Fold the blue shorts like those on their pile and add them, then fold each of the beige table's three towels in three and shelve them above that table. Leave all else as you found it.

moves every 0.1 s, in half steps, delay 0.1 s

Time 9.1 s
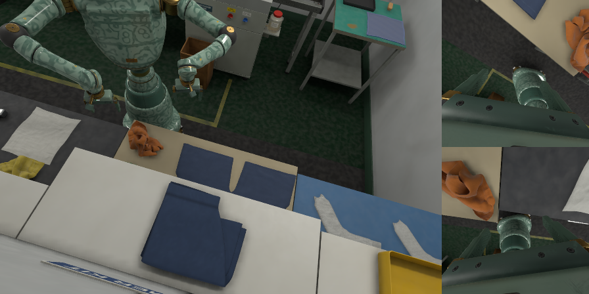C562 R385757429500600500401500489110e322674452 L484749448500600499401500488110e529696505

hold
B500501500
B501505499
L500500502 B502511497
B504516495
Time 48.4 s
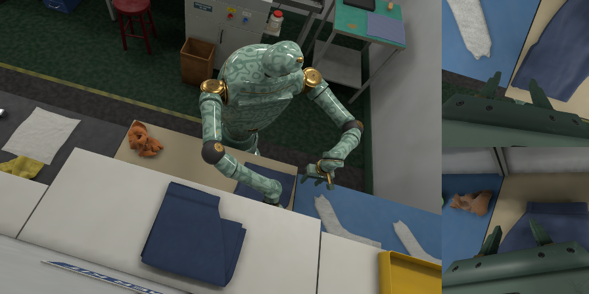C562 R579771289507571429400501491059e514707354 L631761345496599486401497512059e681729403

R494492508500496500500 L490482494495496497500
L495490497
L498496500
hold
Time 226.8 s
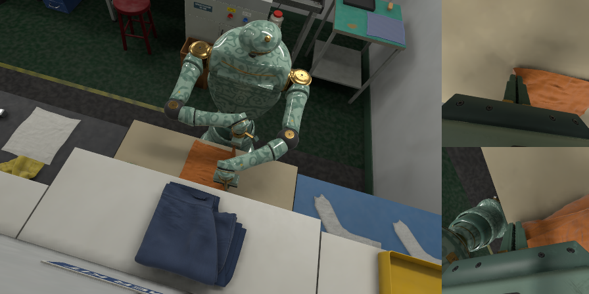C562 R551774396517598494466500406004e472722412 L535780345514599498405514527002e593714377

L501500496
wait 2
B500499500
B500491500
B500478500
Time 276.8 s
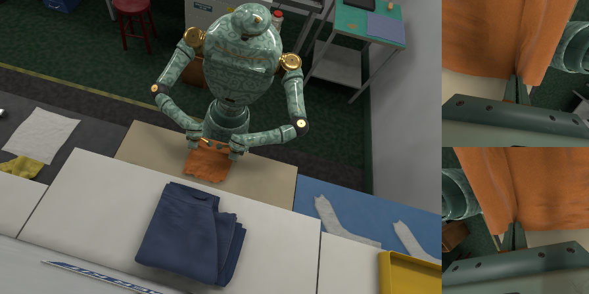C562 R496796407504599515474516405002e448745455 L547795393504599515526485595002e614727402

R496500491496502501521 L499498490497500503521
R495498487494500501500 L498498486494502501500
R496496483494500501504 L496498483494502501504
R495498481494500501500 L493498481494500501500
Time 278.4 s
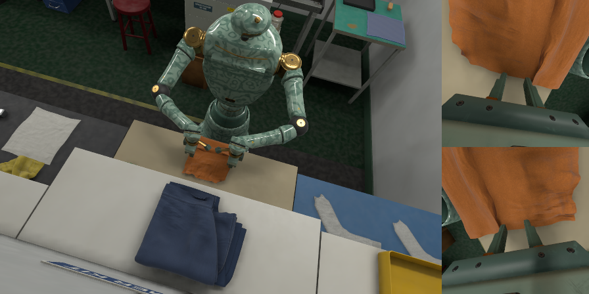C562 R492793395500600500473500404036e450744453 L544792380499600500527500596036e612726402

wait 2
R498492492 L494494493
R496484483500500500503 L488486485500500498503
R491478473 L481478476
R489476466500498500503 L478478469
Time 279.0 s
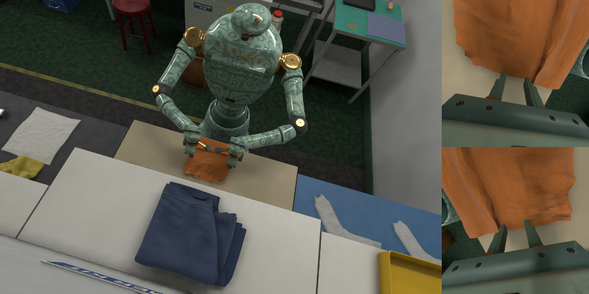C562 R492791393500600500473500404039e450743452 L542790379500600500527500596039e611725401

R488478460 L472480464
R487484456498500500500 L469484458
R484492453 L466490457
R484498453 L466498457498500500503
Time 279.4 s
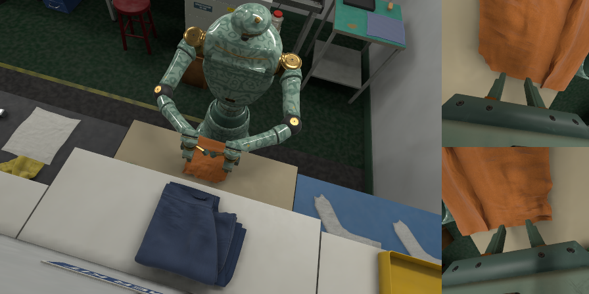C562 R489787384500600500473501404042e454739447 L537787371500600501527499596039e602723401

R487502458 L471502460
R488502462 L475504465
R491504471 L479504474
R493504481 L485504483
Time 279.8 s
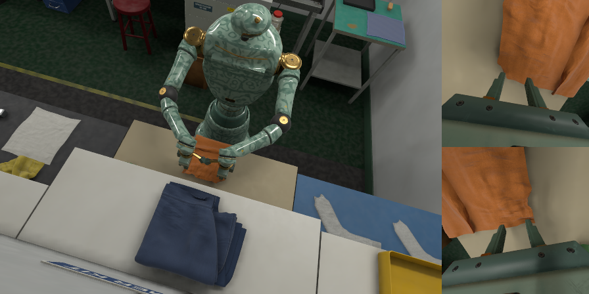C562 R486787375500600500473501404042e461736443 L530787362500600501527499596042e590724403

R498502490 L492502492
R499498496
hold
hold
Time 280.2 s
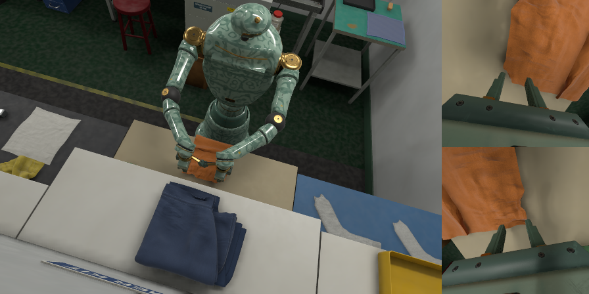C562 R485788372500600500473500404042e464735441 L528788360500600500527500596042e585724404

R500504498 L500502498
R499508494 L499506494
R500512492500500502500 L498510490
R499516490 L497514488
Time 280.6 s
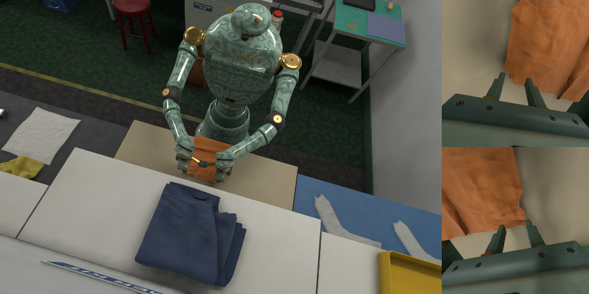C562 R485789371500600500473500404042e465735441 L528788359500600500527500596042e584725404

R498520490 L496520493
R498522492 L497522495
R499520496 L497520497498500499500
R501518498 L497518497
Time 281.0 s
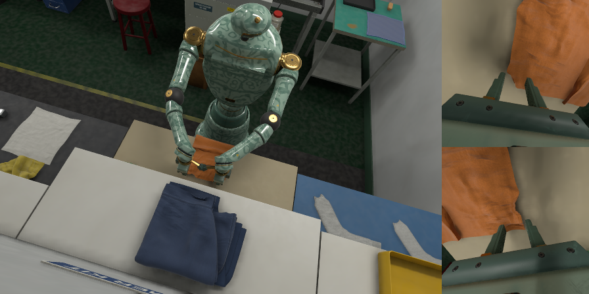C562 R484793369499600500473500404042e469735440 L527793358500600500527499596042e580727406

R501514498 L498514499
R502510500 L500510500
hold
hold
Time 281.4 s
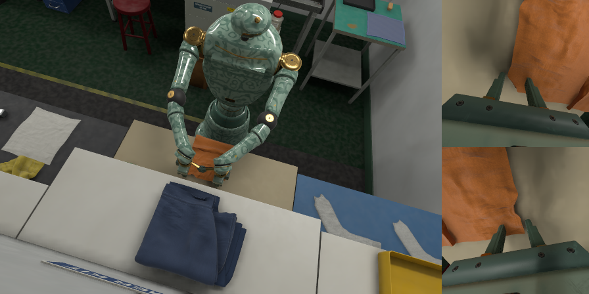C562 R485797369499600500473500404042e471736439 L527796357501600500527500596042e577728408

hold
hold
R500500500 L500502500
R500502500 L500504500
R500502502 L500504502
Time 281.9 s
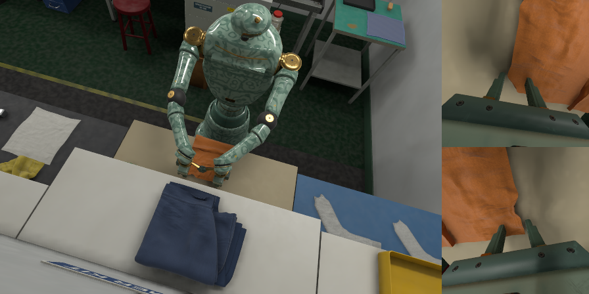C562 R485797369499600500473500404042e471736439 L527796357501600499527500596042e577728408

R500504502 L500502502
R500504502 L500504502
R500504502 L500504502
R500504500 L500506502
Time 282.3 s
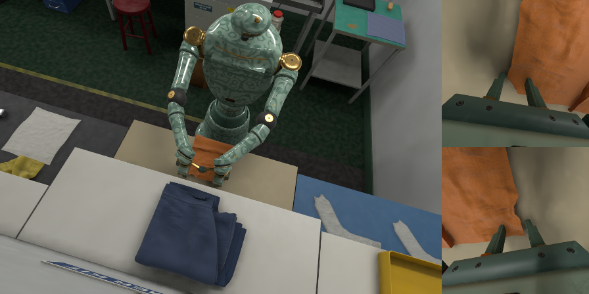C562 R485798369499600500473500404042e471737439 L527797357501600499527500596042e577729408

R500504500
L500504500
hold
hold
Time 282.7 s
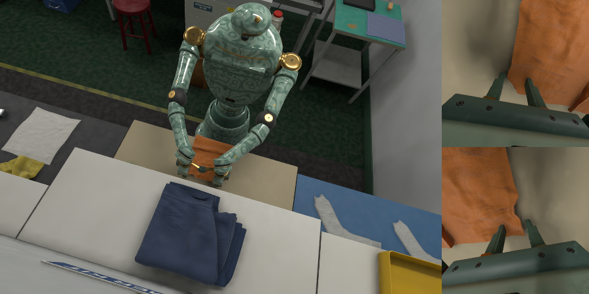C562 R485798369499600500473500404042e472736439 L527797357501600500527500596042e576729408

R500504502500500500493 L500504502500500500493
hold
R500504502498500500492 L500504502498500500490
R500504502 L500504502498500500490
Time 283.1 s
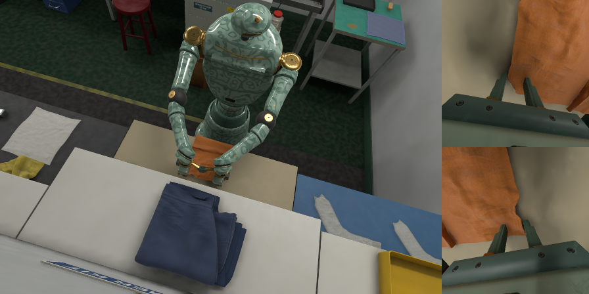C562 R485798369499600501473500404035e472736439 L527797357501600500527500596035e576729408

R500504502500500500490 L502504501500500500494
R500504502500500500490
R500504502500500500494 L502506500500500500493
L502504501
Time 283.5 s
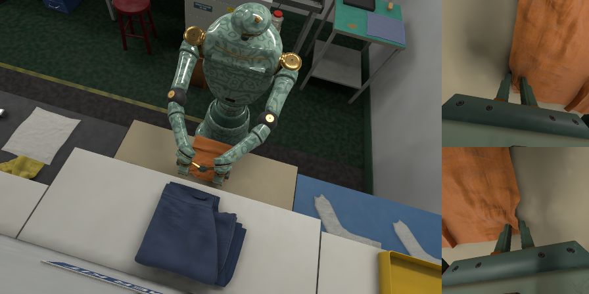C562 R485798370499600500473500404014e471737440 L527797358501600500527500596014e578729408

R499504502500500498495 L502504501498500500495
R499504504
R500504506500500500500 L502504501500498500495
L503506503
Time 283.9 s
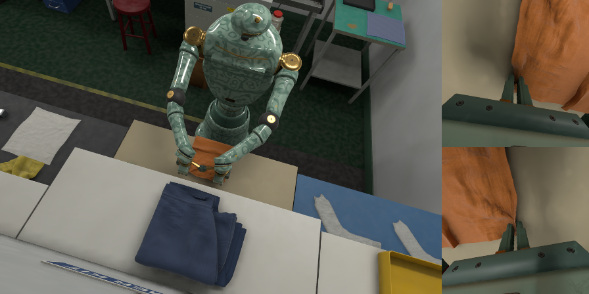C562 R485798370500600500473500404007e470738440 L527797358500600500527500596008e579729407

R501506506500500500495 L503504505500500500500
hold
R501504504
hold
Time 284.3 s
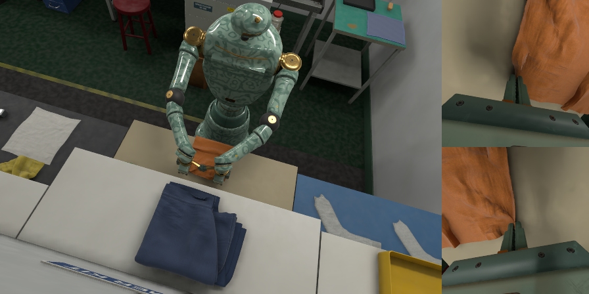C562 R485798370500600499473499404003e469738441 L527797359500600499527501596003e580729407

hold
R501496504 L501496504
R501484506 L501484504
R501470506502500500500 L503470503
R502460508 L501460506
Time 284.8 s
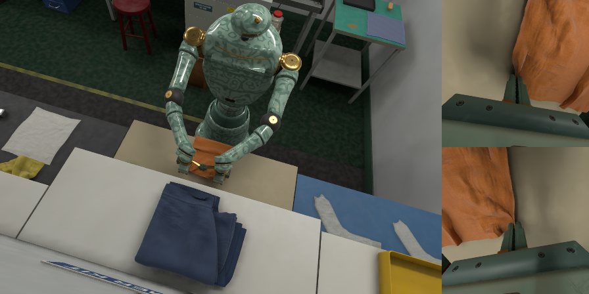C562 R485796371500600500473500404002e468738441 L527795359500600500527500596003e581729406

R503456512500500500500 L505458511
R506454515498500500500 L506454515498500500500
R507454519496500501500 L509454520
R510456524496500501500 L510456524498500500500
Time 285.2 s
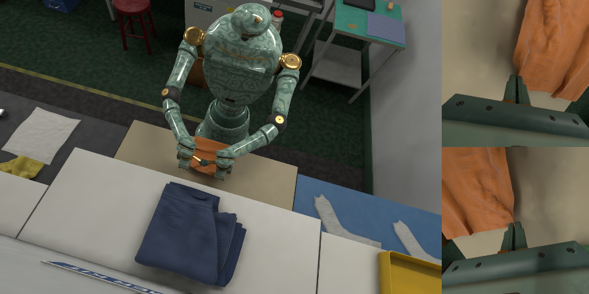C562 R486786373500600499473499404002e464736442 L528786361500600498527502596003e587725404

R512462530498500500500 L511464528496500501500
R512468532498500500500 L513470534
R513474536498500500500 L514474538498500500500
R515476542498500500500 L515478542498500500500
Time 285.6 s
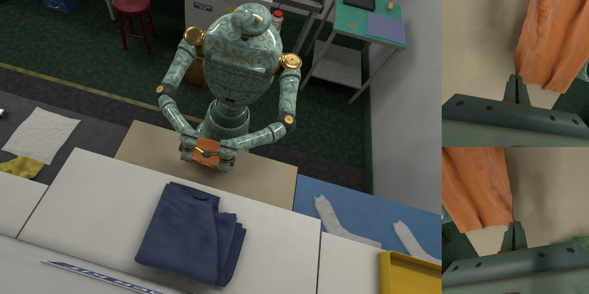C562 R489779379499600496473496404002e457735444 L531778367499600495527505596003e596721401

R514482546498500500500 L516482546498500500500
R516488547498500500500 L516486547498500500500
R516498547 L516496547
R516504547500500500500 L516506547
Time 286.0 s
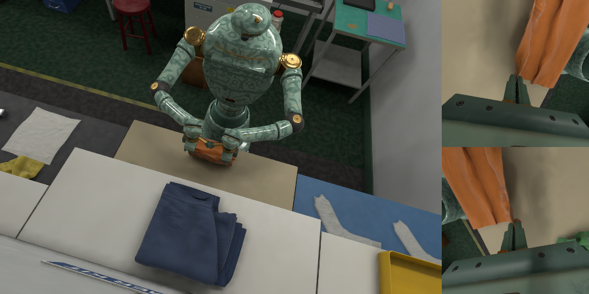C562 R492775389498600494473493404002e450735448 L534775377498600493527507596003e604718400

R516512547 L516512546
R516516546 L516514546
R515518542502500500500 L515518544
R514522540 L514522540502500500500
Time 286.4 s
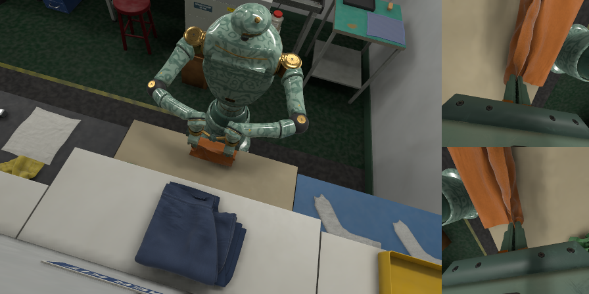C562 R495778398498600493473493404002e446736451 L537777387499600493526507596003e609719400

R514530538504500499500 L513530536504500499500
R511536534504500499500 L513536534504500499500
R509540527506500499500 L509540529504500499500
R508540523506500499500e506532515 L508540523506500499500
